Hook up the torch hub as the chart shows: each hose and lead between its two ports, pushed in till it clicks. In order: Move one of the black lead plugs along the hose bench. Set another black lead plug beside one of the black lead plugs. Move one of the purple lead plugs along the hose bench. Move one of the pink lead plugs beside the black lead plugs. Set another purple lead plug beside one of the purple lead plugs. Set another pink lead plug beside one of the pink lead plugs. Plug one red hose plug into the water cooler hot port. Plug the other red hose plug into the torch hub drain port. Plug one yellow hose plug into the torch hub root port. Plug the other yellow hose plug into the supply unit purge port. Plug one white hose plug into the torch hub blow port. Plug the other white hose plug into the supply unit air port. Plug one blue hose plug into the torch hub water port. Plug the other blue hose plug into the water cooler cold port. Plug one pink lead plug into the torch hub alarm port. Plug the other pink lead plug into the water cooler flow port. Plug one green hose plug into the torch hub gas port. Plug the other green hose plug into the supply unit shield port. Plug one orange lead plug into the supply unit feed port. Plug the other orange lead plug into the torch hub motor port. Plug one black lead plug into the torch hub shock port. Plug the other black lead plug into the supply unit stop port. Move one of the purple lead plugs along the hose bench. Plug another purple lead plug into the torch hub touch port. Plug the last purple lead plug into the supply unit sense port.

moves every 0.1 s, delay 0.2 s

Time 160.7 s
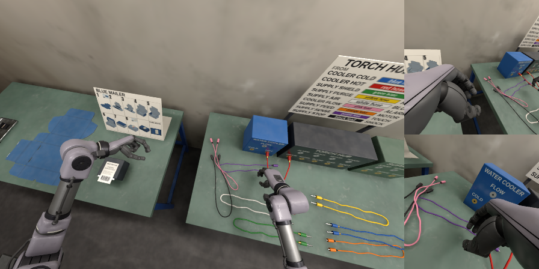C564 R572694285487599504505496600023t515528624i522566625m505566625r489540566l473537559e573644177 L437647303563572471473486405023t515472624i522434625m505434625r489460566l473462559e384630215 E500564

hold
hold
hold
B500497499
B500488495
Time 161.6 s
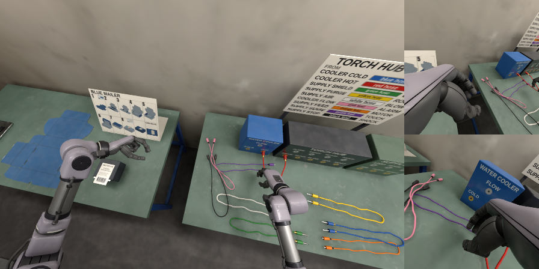C564 R572694285487599504505496600023t515528624i522566625m505566625r489540566l473537559e571644178 L437647303563572471473486405023t515472624i522434625m505434625r489460566l473462559e382630214 E500564

B501437473
B500435472
B500434472
B501437473
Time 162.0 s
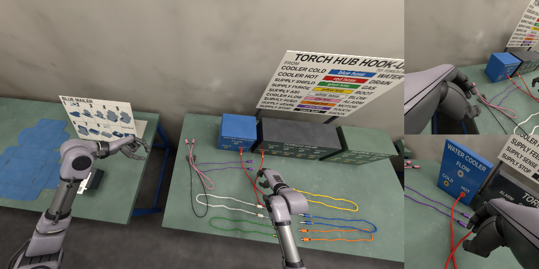C564 R572694285487599504505496600023t515528624i522566625m505566625r489540566l473537559e573644177 L437647303563572471473486405023t515472624i522434625m505434625r489460566l473462559e384630215 E500564

B501439474
B501446477
B501455481
B500466485
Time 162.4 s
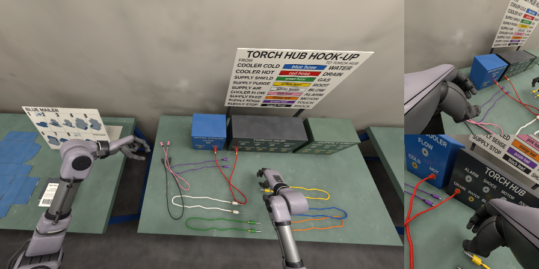C564 R573694285487599504505496600023t515528624i522566625m505566625r489540566l473537559e571644178 L437647303563572471473486405023t515472624i522434625m505434625r489460566l473462559e381630214 E500564

B500478490
B500490496
hold
hold
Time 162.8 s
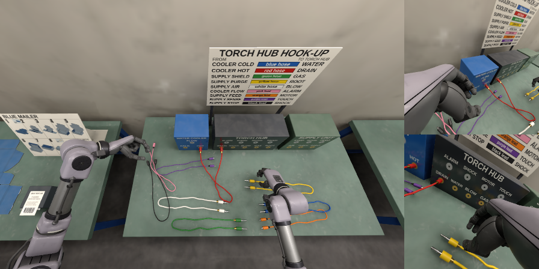C564 R573694285487599504505496600023t515528624i522566625m505566625r489540566l473537559e573644177 L437647303563572471473486405023t515472624i522434625m505434625r489460566l473462559e384630215 E500564

hold
hold
hold
hold
